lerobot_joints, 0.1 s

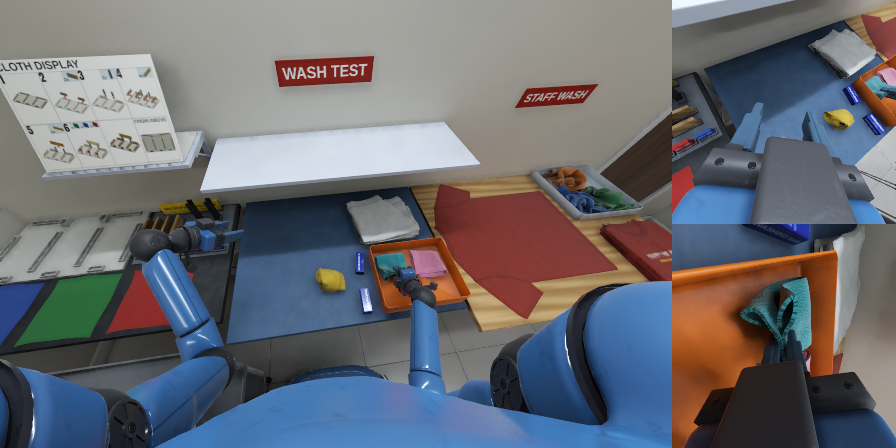R joints 21 -13 94 30 -37 -129, 495 -302 825, 77 3 -64, 64 2 77, 11. L joints 26 12 115 45 -97 -46, 565 278 1095, 61 -48 -62, -62 -79 0, 58. Torso joints 752. Base. Head -6 52. Camera 105 -8 1671, 61 -7 -79, -11 -99 0
{"right_j1.pos": 20.8, "right_j2.pos": -13.2, "right_j3.pos": 94.3, "right_j4.pos": 29.5, "right_j5.pos": -37.2, "right_j6.pos": -129.3, "right_grip.pos": 12, "left_j1.pos": 26.1, "left_j2.pos": 12.4, "left_j3.pos": 115.4, "left_j4.pos": 45.2, "left_j5.pos": -96.6, "left_j6.pos": -45.7, "left_grip.pos": 62, "t1.pos": 752.3, "forward.pos": 0.0, "left.pos": 0.0, "turn_left.pos": 0.0, "pan.pos": -6.1, "tilt.pos": 51.9}

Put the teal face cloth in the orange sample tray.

{"right_j1.pos": 20.3, "right_j2.pos": -12.8, "right_j3.pos": 94.6, "right_j4.pos": 25.9, "right_j5.pos": -39.6, "right_j6.pos": -126.0, "right_grip.pos": 24, "left_j1.pos": 26.2, "left_j2.pos": 12.3, "left_j3.pos": 115.4, "left_j4.pos": 45.2, "left_j5.pos": -96.6, "left_j6.pos": -45.7, "left_grip.pos": 62, "t1.pos": 752.3, "forward.pos": 0.0, "left.pos": 0.2, "turn_left.pos": 0.0, "pan.pos": -6.0, "tilt.pos": 52.0}
